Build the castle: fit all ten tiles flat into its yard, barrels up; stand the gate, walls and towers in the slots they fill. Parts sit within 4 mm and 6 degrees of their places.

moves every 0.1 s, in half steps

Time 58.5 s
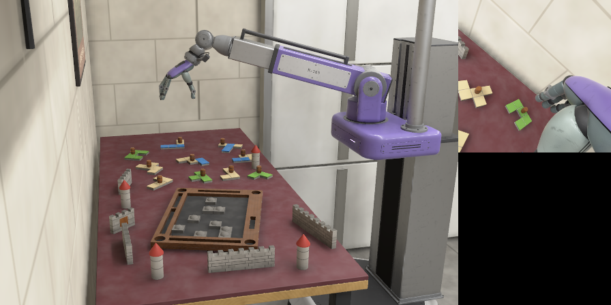C518 R457611748500600500403500477093t515490622i521603619m504605623r487605619l472601598e508566755

R502498500
B495499500
B484495500
B469490500
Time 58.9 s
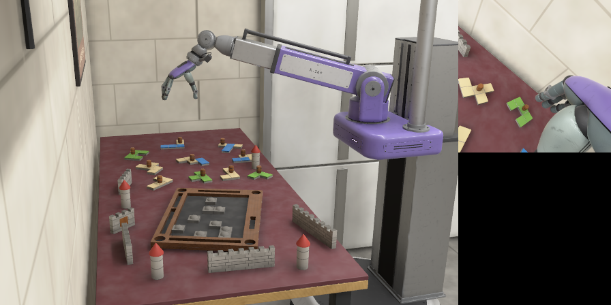C518 R459611749500600500403501477093t515490622i521603619m504605623r487605619l472601598e511566756

B457486500
B450484500
B448484499
B452485499
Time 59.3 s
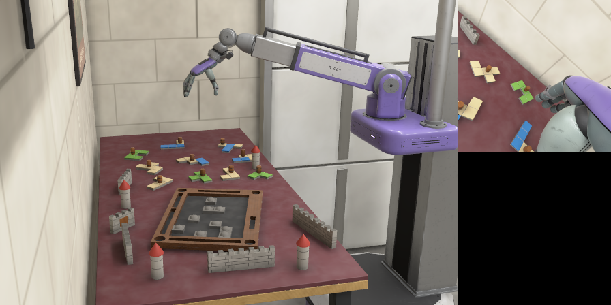C518 R481610762500600500403500477093t515490622i521603619m504605623r487605619l472601598e529566767

B460488500
B474492500
B489496500
hold
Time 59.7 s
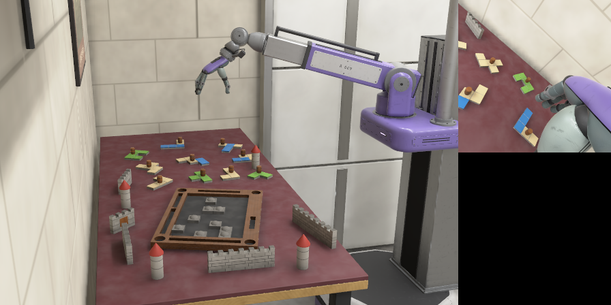C518 R490610767500600500403500477093t515490622i521603619m504605623r487605619l472601598e539566774

hold
hold
hold
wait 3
Ri501500500r500493502l500498501
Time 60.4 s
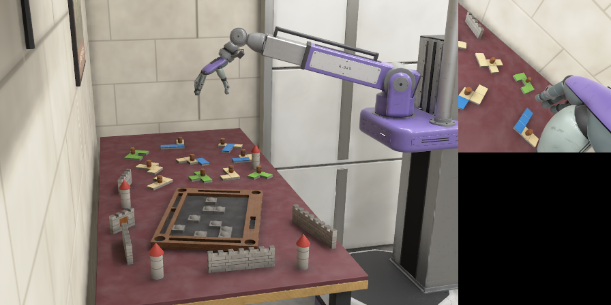C518 R489611767500600500403500477093t515490622i521603619m504605623r487605619l472601598e539566774

Ri502500500m501500500r500464501l501481507
Rm502500500r501441485l504457503
Ri502500500m502500500r503438464l509439482
Rr505460461l509450468
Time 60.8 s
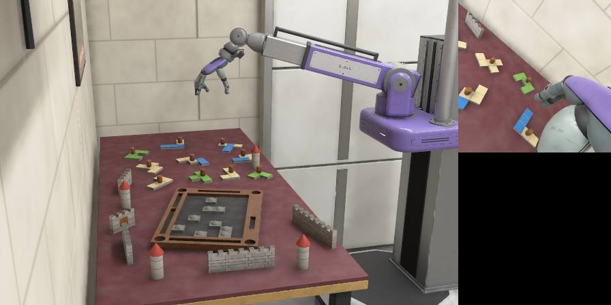C518 R489611767500600500403500477093t515490622i523603619m506605623r488549608l475560603e539566774

Rr503483471
Rl503492483
Rr500498494
R504500499500504500500t500504500i500497501m500496500l501499497
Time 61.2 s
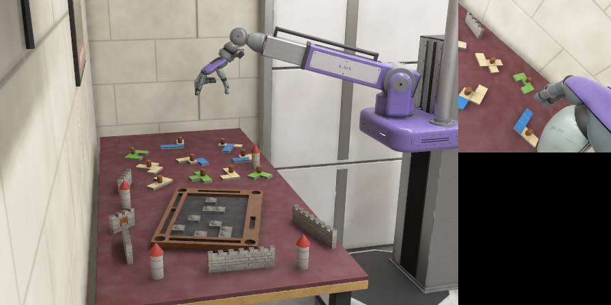C518 R489611767500600500403500477093t515490622i524603619m506605623r491532580l481533573e539566774

R507502496500510500500t500507500i500494502m500493500
R515508489500522500500t500510500i500491503m500490500r500500499l501500499
R523516483500534500500t500511500i500492502m500489500
R533524473500544500500t500511500i500491502m500489500
